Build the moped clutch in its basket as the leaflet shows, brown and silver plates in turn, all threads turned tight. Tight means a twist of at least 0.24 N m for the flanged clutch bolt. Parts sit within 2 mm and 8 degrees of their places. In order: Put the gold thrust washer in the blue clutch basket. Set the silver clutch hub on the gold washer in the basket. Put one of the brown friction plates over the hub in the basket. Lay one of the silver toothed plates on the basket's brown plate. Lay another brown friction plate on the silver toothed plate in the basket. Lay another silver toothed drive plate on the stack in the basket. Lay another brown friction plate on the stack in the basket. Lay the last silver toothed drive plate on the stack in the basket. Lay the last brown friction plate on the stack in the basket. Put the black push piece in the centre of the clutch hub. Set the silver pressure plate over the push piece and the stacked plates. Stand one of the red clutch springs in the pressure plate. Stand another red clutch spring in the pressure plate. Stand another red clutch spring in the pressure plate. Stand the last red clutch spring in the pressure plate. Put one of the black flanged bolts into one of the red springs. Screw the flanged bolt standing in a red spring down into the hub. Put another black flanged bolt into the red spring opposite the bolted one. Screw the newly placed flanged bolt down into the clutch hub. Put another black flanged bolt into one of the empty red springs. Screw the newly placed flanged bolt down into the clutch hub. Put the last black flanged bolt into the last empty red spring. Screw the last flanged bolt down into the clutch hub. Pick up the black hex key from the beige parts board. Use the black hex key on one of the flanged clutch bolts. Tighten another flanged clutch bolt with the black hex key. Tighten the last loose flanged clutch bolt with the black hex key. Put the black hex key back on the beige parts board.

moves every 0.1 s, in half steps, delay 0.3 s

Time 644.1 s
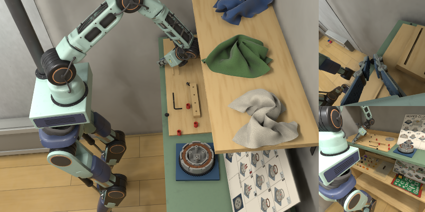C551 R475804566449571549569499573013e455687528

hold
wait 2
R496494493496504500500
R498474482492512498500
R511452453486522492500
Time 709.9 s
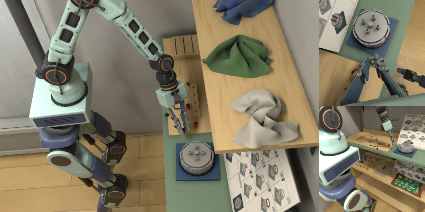C551 R500787455521591465419496442015e430655488

R534508448500490493500
R518522472500492496500
R506518491
hold
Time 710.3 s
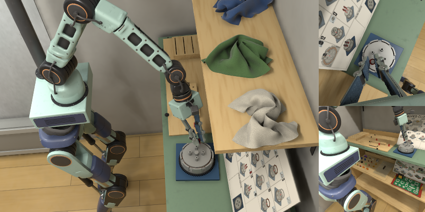C551 R511780436527591469425499434015e431658476

R498500501
hold
hold
R502502496
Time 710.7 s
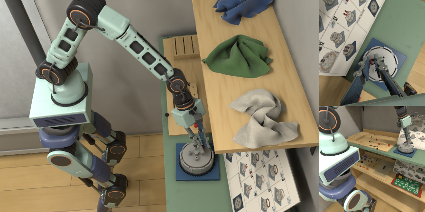C551 R513783434529591469427500432015e433659475

R506502491
R506506494
R502510499
R500510500
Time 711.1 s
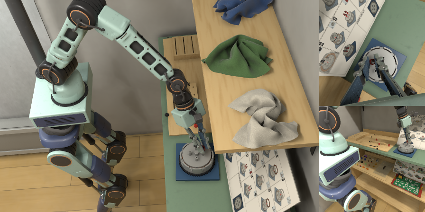C551 R513784433529591469427500432015e433659475

R500510500
hold
hold
hold
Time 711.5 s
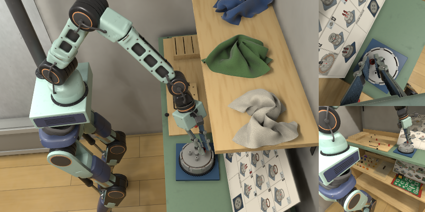C551 R514786433529591469427500432015e434661474

R498514501
R500526500500500500510
R500522500500500500507
hold
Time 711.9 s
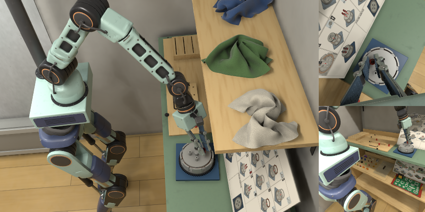C551 R514787433529591469427500432015e435661474

hold
hold
hold
R499476503
